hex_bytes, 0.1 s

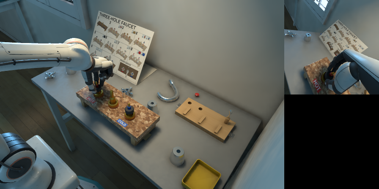R -211 636 709, 0 100 0, 22 0 98, 32, tips 22 36 176, 33 89 178, 9 89 179, -14 57 94, -30 55 85. Base. Camera 777, 0 70 71, 100 1 0

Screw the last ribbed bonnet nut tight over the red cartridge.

800800800800800800E358058607EE7FC7EC7F88007C87EE8027FF7E77FF8067F0800800800
